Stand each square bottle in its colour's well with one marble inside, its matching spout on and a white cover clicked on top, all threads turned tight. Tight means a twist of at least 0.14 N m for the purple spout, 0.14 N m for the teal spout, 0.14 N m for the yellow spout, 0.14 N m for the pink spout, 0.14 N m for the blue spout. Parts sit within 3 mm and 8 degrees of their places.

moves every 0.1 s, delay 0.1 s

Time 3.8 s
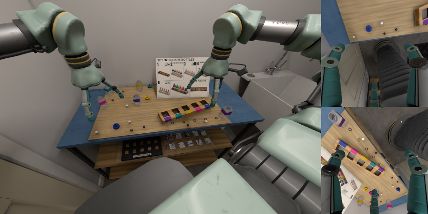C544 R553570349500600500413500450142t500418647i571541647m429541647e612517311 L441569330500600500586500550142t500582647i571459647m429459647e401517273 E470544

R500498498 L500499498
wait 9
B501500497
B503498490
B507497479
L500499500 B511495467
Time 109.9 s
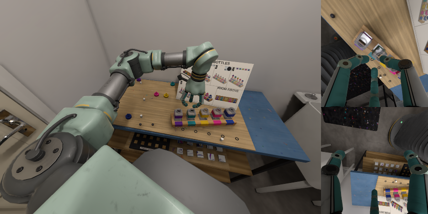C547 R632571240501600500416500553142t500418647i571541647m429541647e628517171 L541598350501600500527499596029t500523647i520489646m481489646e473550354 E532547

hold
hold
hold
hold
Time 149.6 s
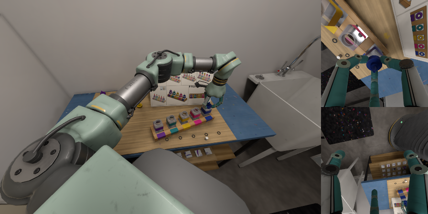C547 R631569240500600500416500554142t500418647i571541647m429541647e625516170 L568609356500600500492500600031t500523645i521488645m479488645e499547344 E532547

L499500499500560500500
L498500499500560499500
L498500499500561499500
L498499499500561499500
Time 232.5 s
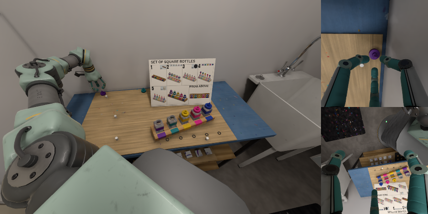C547 R583529251500600500416500554142t500418647i571541647m429541647e605481184 L389618409491599514438484577029t500523647i519489646m480489647e397550331 E532547

Lt500488499i508496500m493496500
Lt500481492
Lt500478487i508495500m493496499
Lt500479485i506496500m494496499
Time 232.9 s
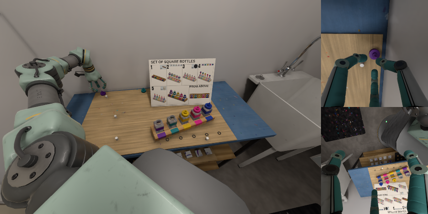C547 R583529251500600500416500554142t500418647i571541647m429541647e605481184 L389618409491599514438484577028t500508642i526486646m475486647e397550331 E532547

Lt500482483m495497500
Lt500485485
Lt500487487
Lt500489484
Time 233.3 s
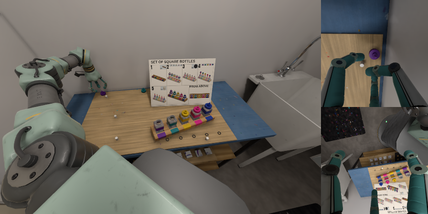C547 R583529251500600500416500554142t500418647i571541647m429541647e605481184 L389618409491599514438484577042t500483621i531482646m469482647e397550331 E532547

Lt500489487
Lt500494491
Lt500497494
hold
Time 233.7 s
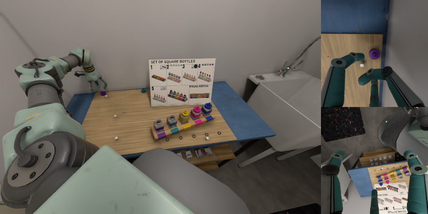C547 R583529251500600500416500554142t500418647i571541647m429541647e605481184 L389618409491599514438484577049t500473607i531482646m469482647e397550331 E532547

Lt500500496
Lt500500496
Lt500500496
Lt500500496
L500498499t500500497
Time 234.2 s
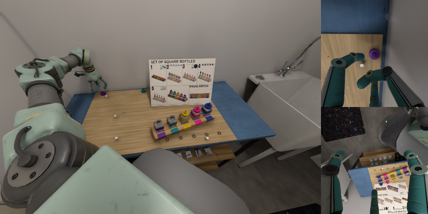C547 R583529251500600500416500554142t500418647i571541647m429541647e605481184 L389618409491599514438484577049t500473601i531482646m469482647e397550331 E532547

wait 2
Lt500499501
L501498499
Lt500499502
Lt500499502
Lt500500502
L499500502502500501500
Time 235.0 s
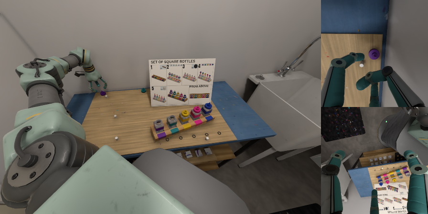C547 R583529251500600500416500554142t500418647i571541647m429541647e605481184 L389618410491599514438484577050t500472601i531482646m469482647e398550331 E532547

L496503508505499502500
L493510512506499503500
L493517513506499502500
L495518510505500502500
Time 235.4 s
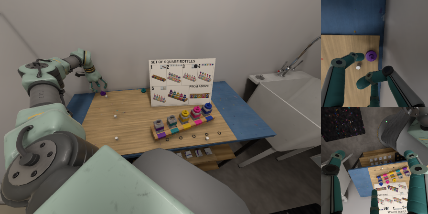C547 R583529251500600500416500554142t500418647i571541647m429541647e605481184 L387621413489598518438479576050t500472602i531482646m469482647e399552333 E532547

L497513505503500501500
hold
hold
hold
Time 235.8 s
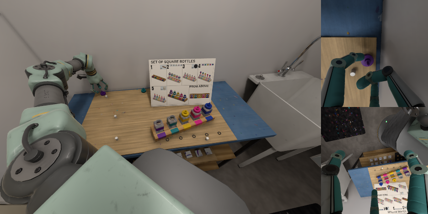C547 R583529251500600500416500554142t500418647i571541647m429541647e605481184 L386624415488597521438476575050t500472602i531482646m469482647e400553333 E532547

hold
hold
hold
L501500498
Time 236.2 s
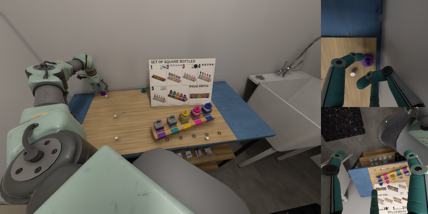C547 R583529251500600500416500554142t500418647i571541647m429541647e605481184 L386624415488597521438476575050t500472602i531482646m469482647e400553333 E532547

L501502498
L501504498
L500505498
L501505499
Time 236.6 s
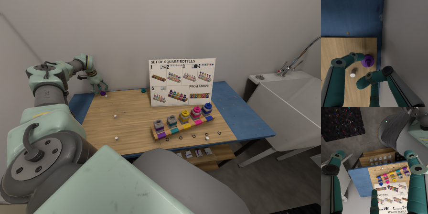C547 R583529251500600500416500554142t500418647i571541647m429541647e605481184 L386626414488597521438476575050t500472602i531482646m469482647e400553333 E532547

L501505499
L501506499
L500506498
L500506498
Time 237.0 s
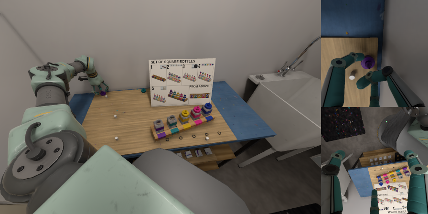C547 R583529251500600500416500554142t500418647i571541647m429541647e605481184 L386628415488597521438476575050t500472602i531482646m469482647e401555334 E532547

L500506498
L501506498
L501505499
L501504499
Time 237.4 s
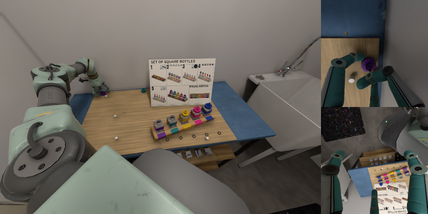C547 R583529251500600500416500554142t500418647i571541647m429541647e605481184 L386631414488597521438476575050t500472602i531482646m469482647e401556334 E532547

hold
hold
hold
Li497502500m508505500
Li494504501
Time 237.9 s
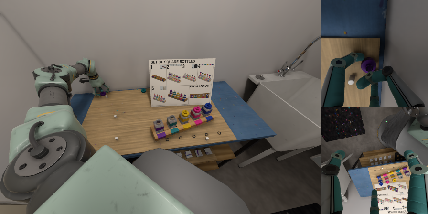C547 R583529251500600500416500554142t500418647i571541647m429541647e604481184 L386632415488597521438476575050t500472602i531482646m469482647e402556335 E532547

Lm507504500
hold
hold
L500499499i497501500m503501499
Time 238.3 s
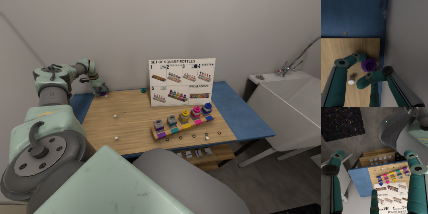C547 R583529251500600500416500554142t500418647i571541647m429541647e604481185 L386632415488597521438476575042t500472602i527485647m476486647e402556335 E532547

Lm504501499
Lm506501498
hold
Lm506501498
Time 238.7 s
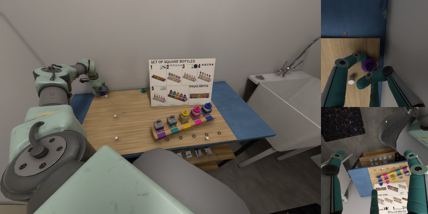C547 R583529251500600500416500554142t500418647i571541647m429541647e604481185 L386631415488597521438476575041t500472602i527485648m477487646e402556335 E532547

hold
Lm506500499
hold
Lm505499500
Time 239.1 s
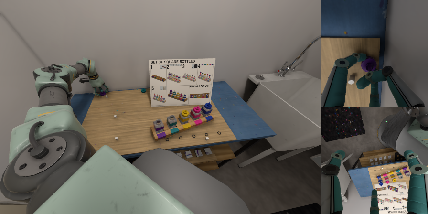C547 R583529251500600500416500554142t500418647i571541647m429541647e604481185 L386631415488597521438476575040t500472602i527485648m478487646e402556335 E532547

Lm504500500
L500499499
L500492499m504501499
L500483499m503502498
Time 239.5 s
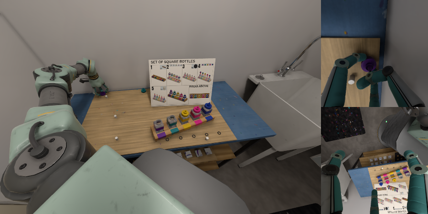C547 R583529251500600500416500554142t500418647i571541647m429541647e604481185 L386631415488597520438476575041t500472602i527485648m477486647e402556335 E532547

L500473498m503502497
L501468497m501502497
L508463492500501501500
L518459486499502503500m501500499
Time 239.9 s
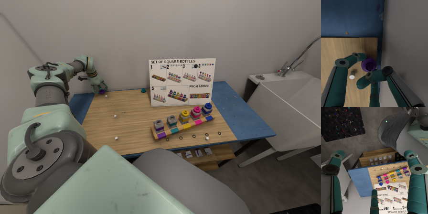C547 R583529251500600500416500554142t500418647i571541647m429541647e605481184 L386625414488597521438476575041t500472602i528485648m477488645e399553332 E532547

L533458475498503504500m502498501
L547459465497503504500m502497502
L558463456498503503500
L564467451498502503500
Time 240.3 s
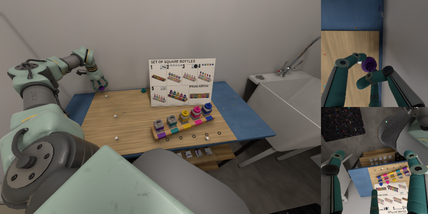C547 R583529251500600500416500554142t500418647i571541647m429541647e605481184 L394614409485597520441476577041t500472602i527486648m476486646e394550328 E532547

L567472449498502502500
L568475448498502502500
L569478448498502502500
L569480447
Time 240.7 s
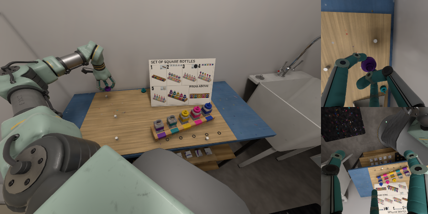C547 R583529251500600500416500554142t500418647i571541647m429541647e605481185 L414605395483597519444475579042t500472602i527486648m476485647e389549322 E532547

L570482447498501501500e513488512
L570484447498501501500e518485518
L570485446498501501500e526482524
L570486446498501502500e531481528
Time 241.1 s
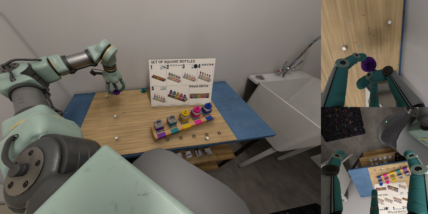C547 R583529251500600500416500554142t500418647i571541647m429541647e604481185 L435599379482597518445474580042t500472602i527486648m476485647e391547325 E532547

L570487446e540478532
L571488446498501501500
L571490446497502501500
L571492445497502501500
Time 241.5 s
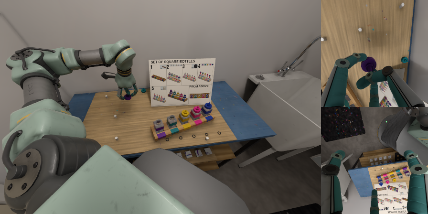C547 R583529251500600500416500554142t500418647i571541647m429541647e604481185 L457595363480596518446474580042t500472602i527486648m476485647e401541334 E532547

L571495445497502502500
L571498445497502502500
L569505447497502503500
L566513449496503503500
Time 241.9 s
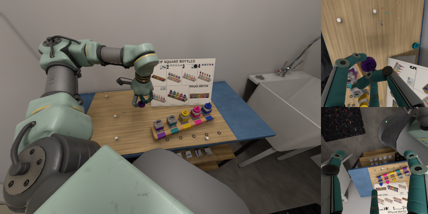C547 R583529251500600500416500554142t500418647i571541647m429541647e604481185 L478593347478596517449474582042t500472602i527486648m476485647e421535345 E532547

L554522458496503504500
L539528469495504504500
L522523482
L509515491
